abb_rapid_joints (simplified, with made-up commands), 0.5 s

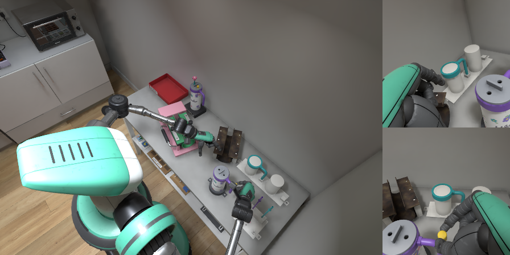R joints -7 59 9 125 64 -54 50, 454 -249 273, 12 60 -79, 98 -20 0, 4, tips 15 33 124, 16 58 125, 7 45 63, -10 42 56, -22 42 51. L joints 76 42 -84 109 57 -38 50, 489 -36 267, -1 -41 -91, -84 49 -21, 62, tips 15 6 125, 15 -99 126, 6 -44 75, -10 -40 66, -22 -39 60. Torso joints 334. Base. Camera 33 -390 1265, 39 43 -81, 75 -66 1
T_ROB_R: MoveAbsJ [-7.4,58.6,9.0,125.0,64.2,-54.3,50.4], v10, fine, tool0;
T_ROB_R: g_MoveTo 3.6;
T_ROB_R: Set_thumb [15.1,33.0,124.0];
T_ROB_R: Set_index [15.8,57.9,125.4];
T_ROB_R: Set_middle [6.9,45.4,62.6];
T_ROB_R: Set_ring [-10.0,42.2,56.3];
T_ROB_R: Set_little [-21.9,41.9,51.1];
T_ROB_L: MoveAbsJ [75.8,42.0,-84.1,108.5,57.2,-38.2,50.4], v10, fine, tool0;
T_ROB_L: g_MoveTo 62.4;
T_ROB_L: Set_thumb [14.6,6.0,124.6];
T_ROB_L: Set_index [15.2,-99.1,125.5];
T_ROB_L: Set_middle [6.2,-43.7,74.5];
T_ROB_L: Set_ring [-10.1,-40.0,66.3];
T_ROB_L: Set_little [-21.7,-39.0,59.7];
Set_torso [333.7];
Set_base [0.0,0.0,0.0];

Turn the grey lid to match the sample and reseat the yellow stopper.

T_ROB_R: MoveAbsJ [-13.8,58.6,20.3,123.3,72.5,-56.6,42.8], v100, fine, tool0;
T_ROB_R: g_MoveTo 0.3;
T_ROB_R: Set_thumb [16.0,40.3,121.6];
T_ROB_R: Set_index [17.0,50.7,122.2];
T_ROB_R: Set_middle [6.8,44.6,63.3];
T_ROB_R: Set_ring [-10.5,41.7,56.9];
T_ROB_R: Set_little [-21.5,41.9,51.2];
T_ROB_L: MoveAbsJ [68.9,33.3,-79.8,111.7,32.6,-56.1,84.5], v80, fine, tool0;
T_ROB_L: g_MoveTo 62.7;
T_ROB_L: Set_thumb [14.6,5.9,124.6];
T_ROB_L: Set_index [15.4,-99.7,125.6];
T_ROB_L: Set_middle [6.2,-43.8,74.6];
T_ROB_L: Set_ring [-10.1,-39.3,66.3];
T_ROB_L: Set_little [-21.6,-39.1,59.7];
Set_torso [332.0];
Set_base [0.1,-0.1,0.0];
